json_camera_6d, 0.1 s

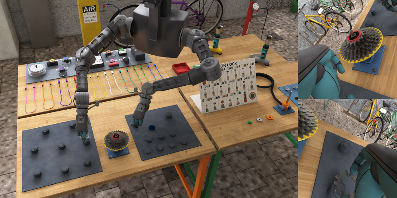R -361 213 1647, -1 76 64, -3 64 -76, 32, tips 15 15 110, 15 79 110, 6 44 67, -10 42 60. L -66 147 1653, -5 78 63, 41 -56 72, 29, tips 16 -16 107, 16 -78 107, 6 -43 74, -10 -41 66. Base. Camera 1303, 2 -76 -65
{"right": {"position": [-0.361, 0.213, 1.647], "rotation": [1.000, 0.027, -0.014, -0.028, 0.644, -0.765], "gripper": 0.032, "thumb": [0.015, 0.015, 0.110], "index": [0.015, 0.079, 0.110], "middle": [0.006, 0.044, 0.067], "ring": [-0.010, 0.042, 0.060]}, "left": {"position": [-0.066, 0.147, 1.653], "rotation": [-0.909, -0.292, 0.297, 0.414, -0.557, 0.720], "gripper": 0.029, "thumb": [0.016, -0.016, 0.107], "index": [0.016, -0.078, 0.107], "middle": [0.006, -0.043, 0.074], "ring": [-0.010, -0.041, 0.066]}, "base": [0.000, 0.000, 0.000]}

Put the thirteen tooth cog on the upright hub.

{"right": {"position": [-0.361, 0.214, 1.648], "rotation": [1.000, 0.027, -0.014, -0.028, 0.644, -0.764], "gripper": 0.017, "thumb": [0.015, 0.018, 0.110], "index": [0.015, 0.075, 0.110], "middle": [0.006, 0.044, 0.068], "ring": [-0.010, 0.042, 0.060]}, "left": {"position": [-0.028, 0.148, 1.698], "rotation": [-0.902, -0.300, 0.311, 0.431, -0.567, 0.702], "gripper": 0.030, "thumb": [0.016, -0.016, 0.107], "index": [0.016, -0.078, 0.107], "middle": [0.006, -0.044, 0.074], "ring": [-0.010, -0.040, 0.065]}, "base": [0.000, 0.000, 0.000]}
